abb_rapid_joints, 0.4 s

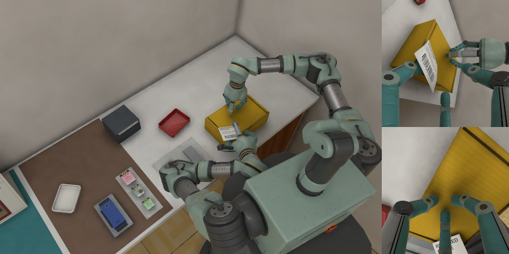R joints 88 29 -95 91 -124 101 18, 532 -134 99, 0 0 -100, -97 -23 0, 23, tips 0 -21 148, 17 9 147, -16 9 147. L joints 52 8 -94 141 49 -151 -24, 392 -64 146, 85 -32 -42, 49 15 86, 64, tips 0 39 147, 37 -21 146, -33 -19 146. Torso joints 408. Base. Camera -135 411 1195, 50 -26 -83, -45 -89 0
T_ROB_R: MoveAbsJ [88.0,28.6,-95.2,91.4,-123.6,101.2,18.2], vmax, fine, tool0;
T_ROB_R: g_MoveTo 23.0;
T_ROB_R: Set_thumb [0.0,-21.1,147.9];
T_ROB_R: Set_index [17.2,8.9,147.5];
T_ROB_R: Set_middle [-15.8,8.7,147.3];
T_ROB_L: MoveAbsJ [51.7,7.5,-93.6,140.5,48.8,-151.5,-24.4], vmax, fine, tool0;
T_ROB_L: g_MoveTo 63.7;
T_ROB_L: Set_thumb [0.0,38.9,146.8];
T_ROB_L: Set_index [36.6,-21.0,146.1];
T_ROB_L: Set_middle [-33.3,-19.3,146.3];
Set_torso [407.8];
Set_base [0.0,0.0,0.0];

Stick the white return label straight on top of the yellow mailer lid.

T_ROB_R: MoveAbsJ [87.5,31.8,-95.1,99.3,-124.9,101.4,22.9], vmax, fine, tool0;
T_ROB_R: g_MoveTo 21.1;
T_ROB_R: Set_thumb [0.0,-18.8,147.1];
T_ROB_R: Set_index [16.1,9.4,146.4];
T_ROB_R: Set_middle [-16.4,9.1,147.2];
T_ROB_L: MoveAbsJ [50.4,9.1,-92.8,142.8,49.0,-153.2,-24.7], vmax, fine, tool0;
T_ROB_L: g_MoveTo 60.9;
T_ROB_L: Set_thumb [0.0,39.0,146.8];
T_ROB_L: Set_index [33.2,-19.0,147.1];
T_ROB_L: Set_middle [-34.1,-19.4,147.1];
Set_base [0.1,0.0,0.0];
